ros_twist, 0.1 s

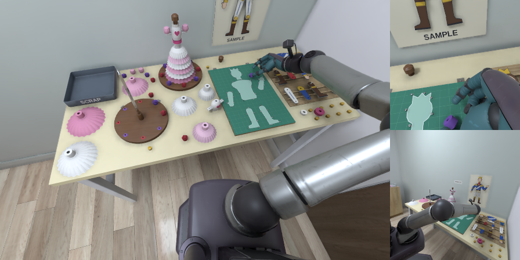R 647 -106 48, 9 68 -73, 99 -13 0, 23, tips 15 21 124, 15 73 125, 6 44 74, -10 40 66, -22 39 60. Base. Camera 10 154 547, 52 2 -86, 3 -100 0

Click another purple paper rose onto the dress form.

twist: {linear: {x: -0.003, y: 0.009, z: -0.031}, angular: {x: 0.05, y: 0.01, z: -0.66}}
gripper: {position: 0.023}
thumb: {thumb_x: 0.000, thumb_y: 0.000, thumb_z: 0.000}
index: {index_x: 0.000, index_y: 0.000, index_z: 0.000}
middle: {middle_x: 0.000, middle_y: 0.000, middle_z: 0.000}
ring: {ring_x: 0.000, ring_y: 0.000, ring_z: 0.000}
little: {little_x: 0.000, little_y: 0.000, little_z: 0.000}
cmd_vel: {linear: {x: 0.000, y: 0.000}, angular: {z: 0.00}}
